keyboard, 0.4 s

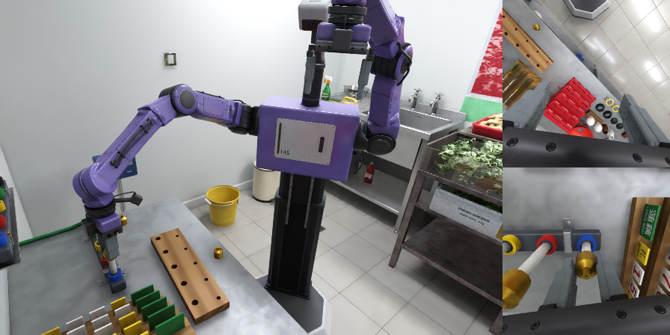R -356 569 617, 0 100 0, 73 0 -68, 29. L 177 122 624, 0 100 0, 96 0 -28, 94. Base. Camera 704, 2 44 90, 100 -4 0

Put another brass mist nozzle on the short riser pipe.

R> r1 s1 e44 x5
